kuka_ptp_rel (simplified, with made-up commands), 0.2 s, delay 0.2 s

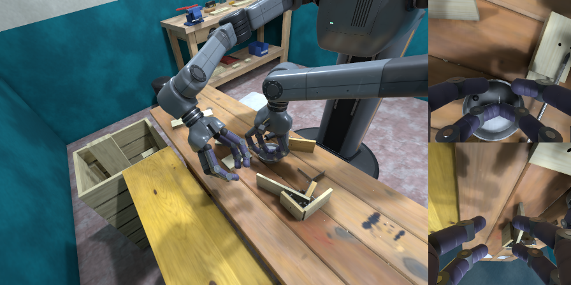R joints 78 11 -77 54 113 -75 -160, 742 106 849, -19 63 -76, -96 -28 0, 35, tips 22 -27 176, 22 27 176, -22 27 176, -22 -27 176. L joints 83 42 -97 102 -110 74 -9, 585 70 772, 24 1 -97, 29 -95 7, 25, tips 22 22 156, 22 -22 156, -22 -6 171, -22 6 171. Torso joints 547. Camera 931 412 1304, -31 -66 -68, -82 55 -17

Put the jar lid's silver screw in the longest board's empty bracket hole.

R: PTP_REL {A1 0.01, A2 0.22, A3 -0.03, A4 0.44, A5 -0.02, A6 0.11, A7 0.19}
L: PTP_REL {A1 0.54, A2 0.23, A3 0.44, A4 0.54, A5 0.48, A6 0.73, A7 0.03}
L: GRIP(24.8)
